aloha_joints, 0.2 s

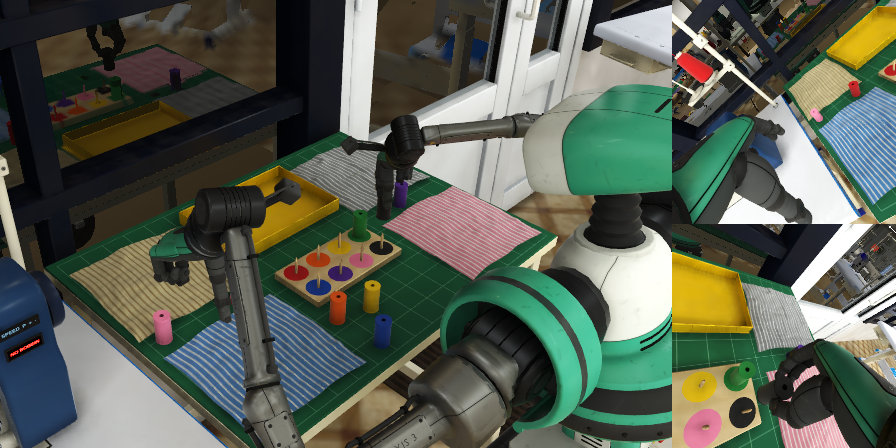R joints 103 33 -92 95 -125 97 -81, 593 -141 929, 0 -2 -100, 77 -64 1, 21, tips 15 28 124, 24 65 125, 6 64 126, -10 43 56, -22 42 51. L joints 16 76 34 117 81 -98 18, 426 417 1088, 0 0 -100, -100 1 0, 96, tips 15 12 123, 23 -106 124, 6 -106 125, -10 -40 66, -21 -39 60. Torso joints 199. Base. Camera -272 853 1764, 58 -58 -57, -68 -73 4
[0.287, 1.323, 0.600, 2.040, 1.407, -1.708, 0.317, 1.00, 0.015, 0.012, 0.123, 0.023, -0.106, 0.124, 0.006, -0.106, 0.125, -0.010, -0.040, 0.066, -0.021, -0.039, 0.060, 1.801, 0.582, -1.604, 1.661, -2.177, 1.697, -1.409, 0.22, 0.015, 0.028, 0.124, 0.024, 0.065, 0.125, 0.006, 0.064, 0.126, -0.010, 0.043, 0.056, -0.022, 0.042, 0.051, 0.199, 0.000, 0.000, 0.000]

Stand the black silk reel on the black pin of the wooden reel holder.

[0.287, 1.324, 0.599, 2.040, 1.408, -1.708, 0.319, 1.00, 0.015, 0.012, 0.123, 0.023, -0.106, 0.124, 0.006, -0.106, 0.125, -0.010, -0.040, 0.066, -0.021, -0.039, 0.060, 1.786, 0.556, -1.610, 1.680, -2.177, 1.727, -1.349, 0.07, 0.016, 0.041, 0.122, 0.023, 0.060, 0.124, 0.006, 0.057, 0.124, -0.010, 0.044, 0.055, -0.021, 0.042, 0.051, 0.199, 0.000, 0.000, 0.000]
